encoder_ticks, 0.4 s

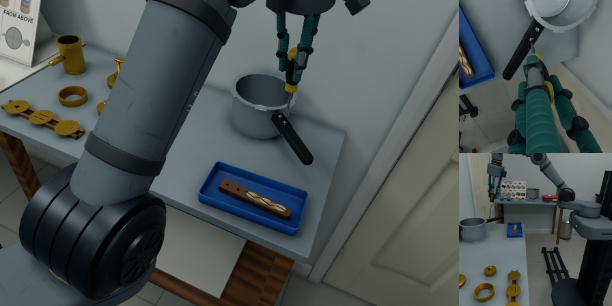R joints 29 -22 35 54 -31 95 -157, 679 -145 261, 20 -6 -98, 84 52 14, 31. Torso joints 718. Base. Camera 66 -242 592, 68 23 -69, 41 -91 10
2373,1802,2443,2665,1698,3127,266,31,718,0,0,2048

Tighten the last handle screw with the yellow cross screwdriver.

2328,1868,2451,2657,1704,3145,765,0,718,0,0,2048
